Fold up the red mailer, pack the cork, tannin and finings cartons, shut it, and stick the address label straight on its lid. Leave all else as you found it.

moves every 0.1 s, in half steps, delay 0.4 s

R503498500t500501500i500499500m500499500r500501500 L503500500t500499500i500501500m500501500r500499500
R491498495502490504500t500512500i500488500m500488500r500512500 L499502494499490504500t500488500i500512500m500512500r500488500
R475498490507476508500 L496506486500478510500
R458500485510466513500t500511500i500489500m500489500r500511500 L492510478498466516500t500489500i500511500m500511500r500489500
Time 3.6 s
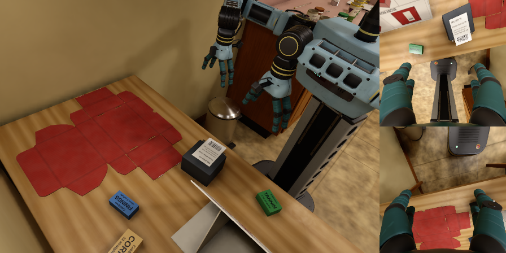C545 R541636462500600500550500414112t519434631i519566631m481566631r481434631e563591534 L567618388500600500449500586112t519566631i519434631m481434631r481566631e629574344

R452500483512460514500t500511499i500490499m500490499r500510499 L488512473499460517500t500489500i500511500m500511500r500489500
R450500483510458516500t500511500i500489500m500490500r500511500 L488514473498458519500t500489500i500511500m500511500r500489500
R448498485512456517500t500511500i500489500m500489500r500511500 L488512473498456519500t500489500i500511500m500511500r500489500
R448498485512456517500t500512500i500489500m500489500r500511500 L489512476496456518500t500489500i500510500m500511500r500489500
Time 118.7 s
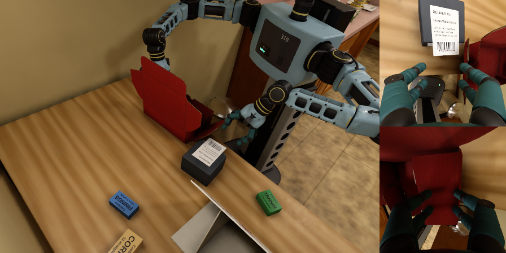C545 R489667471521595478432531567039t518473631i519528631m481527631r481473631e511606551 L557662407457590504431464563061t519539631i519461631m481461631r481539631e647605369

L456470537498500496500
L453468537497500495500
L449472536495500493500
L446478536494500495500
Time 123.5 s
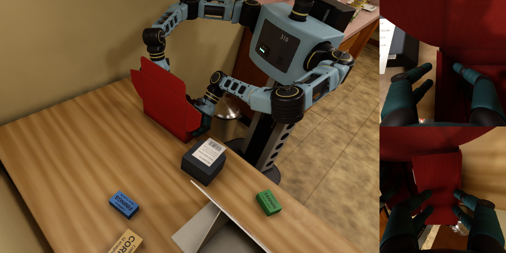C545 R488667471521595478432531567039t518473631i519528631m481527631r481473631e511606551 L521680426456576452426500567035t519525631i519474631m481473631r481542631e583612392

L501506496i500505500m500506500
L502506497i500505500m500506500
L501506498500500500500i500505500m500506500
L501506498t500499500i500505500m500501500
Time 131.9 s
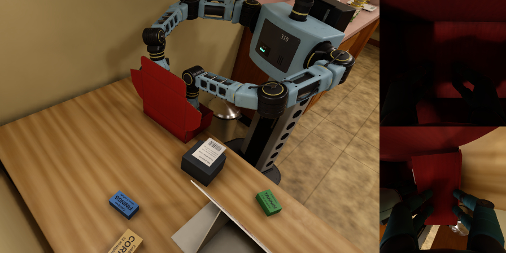C545 R488667471521595478432530566034t518475631i519525631m481526631r481475631e511606551 L516688448497600497426500567037t519526631i519473631m481473630r481527630e576618404

R502514501515498517500m500496501
R502514501516498518500t500503499i500496499m500498500r500504499
R502514501516498518500t500506498i500491497m500493498r500509497 Lr500501501
R500512503t501500500i500501500m500499501r500501500
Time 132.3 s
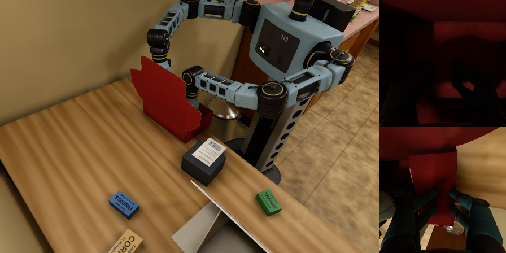C545 R488668472511598486428518567021t518481631i519519631m481521631r481481631e511605550 L516688448497600497426500567037t519526631i519473631m481473631r481527631e576618404

Rt500498501
R502508501502500501500r500496502
Ri500502501
R502508501m500502502r500496502
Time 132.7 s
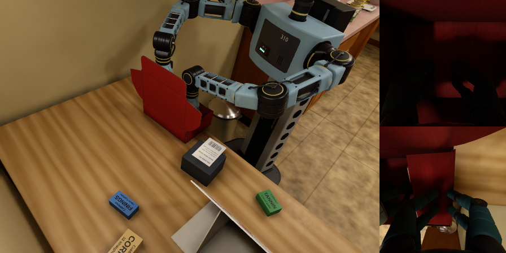C545 R487669472501600496426503567012t518486630i519514630m481516630r481486630e511603547 L516688448497600497426500567037t519526631i519473631m481473631r481527631e576618404

Rr500496502
R502506501502500504500t500490500i500509500m500513502r500485501
R500500503509500512500t500479500i500521500m500529501r500470500
R499496502513500516500t500477500i500523500m500537499r500463498
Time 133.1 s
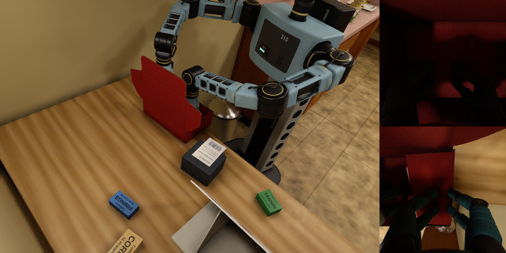C545 R487669473499600497426501567018t518483631i519517631m481515630r481485630e511602546 L516688448497600497426500567037t519526631i519473631m481473631r481527631e576618404

R496494502m500522498r500467496
R496496502m500506498r500477495
R493500505m500497500r500491498
R493500505t500498500r500508502
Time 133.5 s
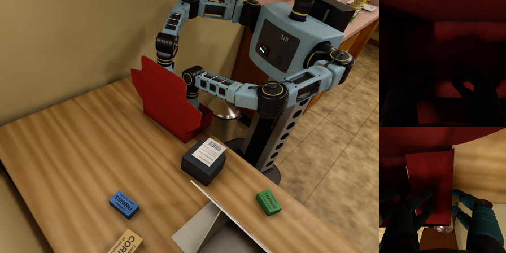C545 R487669473494600501426495567052t518465632i519533632m481537632r481463632e511601545 L516688448498600497426500567037t519526631i519473631m481473631r481527631e576618404

R493502505r500514503
R493502505r500513503
R493502505
R495502506t500502500i500497500m500496500
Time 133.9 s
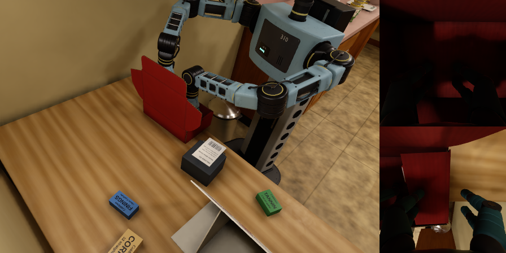C545 R486668474492600503426492567067t518458631i519541631m481544631r481443628e511601544 L516688448498600497426500567037t519526631i519473631m481473631r481527631e576618404

R495502506t500506500i500492500m500491500r500508501
R493502505t500501500i500501500m500501500r500502500
R493500505t500499500m500503500
R493500505500500500500t500497500
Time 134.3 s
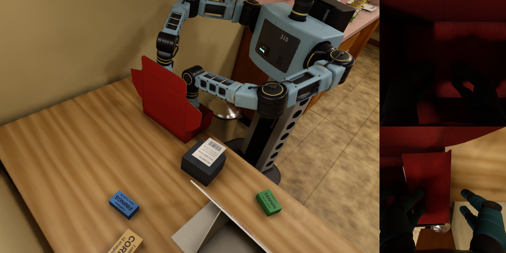C545 R485668475492600503426492567068t518457631i519541631m481542631r481455631e511601545 L516688448498600497426500567037t519526631i519473631m481473631r481527631e576618404

R493500505m500502500 Lm500500501
R495502503r500501500
R495502503
R495502503500500500500
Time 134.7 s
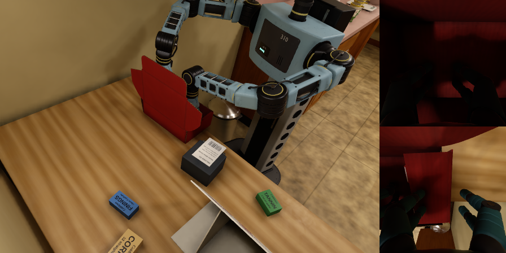C545 R484668476492600503426492567065t518459631i519540632m481541631r481458631e511601546 L516688448498600497426500567037t519526631i519473631m481473631r481527631e576618404

Rr500502500
Lr500502501
hold
hold
